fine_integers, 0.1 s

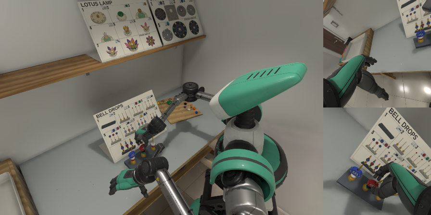R 522 -38 111, 2 1 -100, 92 -39 1, 26, tips 15 26 124, 23 67 126, 6 67 125, -10 41 66, -21 39 59. L 415 299 231, -1 0 -100, -100 0 1, 96, tips 15 12 123, 21 -106 124, 4 -106 125, -13 -107 122, -28 -104 102. Base. Camera 180 654 883, 26 -78 -56, -95 -31 0
52170,-3836,11143,26196,17278,256,2628,1515,2597,12448,2340,6734,12573,605,6717,12548,-1019,4055,6561,-2147,3914,5897,41520,29894,23112,22189,-22204,-126,9600,1510,1200,12309,2107,-10568,12423,400,-10622,12529,-1252,-10687,12155,-2813,-10441,10220,0,0,0

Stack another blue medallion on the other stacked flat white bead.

52118,-4009,14861,26189,17294,250,2619,1530,2584,12451,2340,6705,12532,602,6652,12546,-1022,4057,6574,-2121,3925,5842,41498,29885,23128,22192,-22206,-125,9600,1510,1199,12309,2107,-10568,12422,400,-10622,12529,-1251,-10687,12155,-2813,-10441,10220,0,1,0
